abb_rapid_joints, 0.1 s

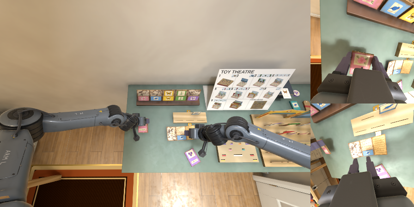R joints 41 62 -80 121 -46 -30 129, 333 -187 136, 17 31 -94, 0 -95 -31, 26. L joints 63 33 -111 97 -32 -30 139, 418 80 63, 25 -27 -93, -4 -96 27, 64. Torso joints 742. Base. Head 0 69. Camera 216 0 889, 36 0 -93, 0 -100 0
T_ROB_R: MoveAbsJ [40.7,61.5,-80.0,121.4,-46.2,-30.4,129.2], vmax, fine, tool0;
T_ROB_R: g_MoveTo 25.9;
T_ROB_L: MoveAbsJ [62.9,32.7,-111.4,97.1,-31.6,-29.5,138.9], vmax, fine, tool0;
T_ROB_L: g_MoveTo 63.7;
Set_torso [742.3];
Set_base [0.0,0.0,0.0];
Set_head [-0.1,68.8];

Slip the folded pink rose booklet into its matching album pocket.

T_ROB_R: MoveAbsJ [40.7,61.5,-80.0,121.2,-46.1,-30.4,129.1], vmax, fine, tool0;
T_ROB_L: MoveAbsJ [63.5,35.4,-113.0,98.5,-19.9,-32.8,131.2], vmax, fine, tool0;
T_ROB_L: g_MoveTo 59.7;
Set_torso [743.1];
Set_base [-0.1,0.1,0.0];
